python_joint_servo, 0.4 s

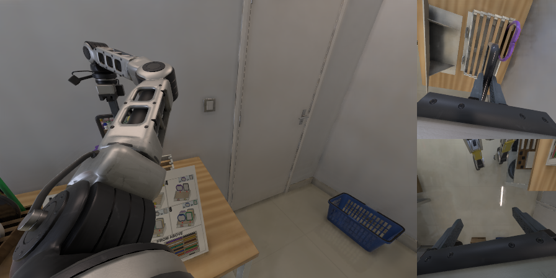R joints 127 37 -90 113 -54 98 -102, 323 -110 404, 0 0 -100, 0 100 0, 110. L joints 128 45 58 60 71 102 53, 104 716 415, 1 7 -100, 21 97 7, 15. Torso joints 477. Base. Head 55 25. Camera 93 75 563, 52 74 -42, 82 -57 0
right.servo_j([2.213, 0.643, -1.574, 1.967, -0.946, 1.713, -1.772])
right.gripper.move(0.110)
left.servo_j([2.231, 0.778, 1.019, 1.051, 1.237, 1.775, 0.930])
left.gripper.move(0.015)
torso.move(0.477)
base.move(0.000, 0.000, 0.000)
head.move(0.961, 0.436)

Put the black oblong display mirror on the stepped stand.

right.servo_j([2.214, 0.643, -1.574, 1.968, -0.945, 1.712, -1.770])
left.servo_j([2.130, 0.837, 1.181, 0.770, 1.292, 1.774, 1.202])
left.gripper.move(0.000)
